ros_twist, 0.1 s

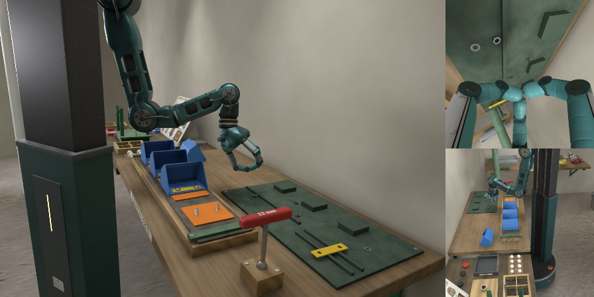R 248 -386 962, 14 -67 -73, 38 -64 66, 6, tips 0 -5 135, 13 7 136, -12 7 136. Base. Camera -544 -682 1242, 85 45 -26, 48 -88 4

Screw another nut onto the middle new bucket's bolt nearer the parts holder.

twist: {linear: {x: -0.059, y: 0.041, z: 0.000}, angular: {x: 0.41, y: -0.99, z: -1.47}}
gripper: {position: 0.000}
thumb: {thumb_x: 0.000, thumb_y: 0.000, thumb_z: 0.000}
index: {index_x: 0.000, index_y: 0.000, index_z: 0.000}
middle: {middle_x: 0.000, middle_y: 0.000, middle_z: 0.000}
cmd_vel: {linear: {x: 0.000, y: 0.000}, angular: {z: 0.00}}
